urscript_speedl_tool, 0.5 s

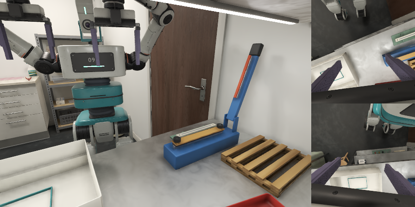R -459 9 605, 0 100 0, 96 0 28, 128. L -135 32 585, 0 100 0, 96 0 29, 128. Base. Camera 398, 0 31 95, 100 1 0

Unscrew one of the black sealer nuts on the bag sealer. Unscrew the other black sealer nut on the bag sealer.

speedl(in_tool([-0.001, 0.001, 0.000, 0.00, 0.00, 0.00]), a=5) # right
rq_move(0) # right
speedl(in_tool([0.000, 0.004, 0.000, 0.00, 0.00, 0.00]), a=5) # left
rq_move(0) # left
set_base([0.085, 0.009, 0.452])
